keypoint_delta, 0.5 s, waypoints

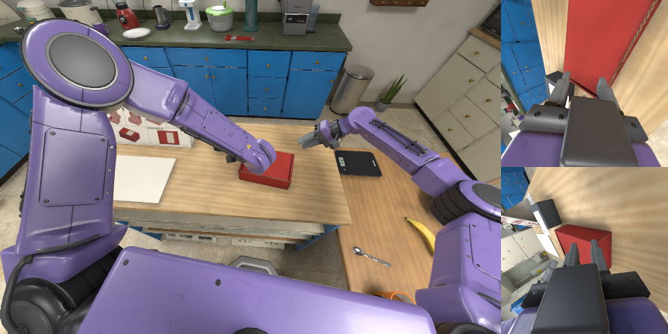R 221 525 478, -69 71 17, 69 71 -16, 25. L 32 521 388, 6 82 57, -16 57 -81, 52. Base. Head 10 56. Camera 654, 0 83 56, 100 0 0

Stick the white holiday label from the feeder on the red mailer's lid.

R396436487616593476660543465 L386564509503377641484344553 B500500500
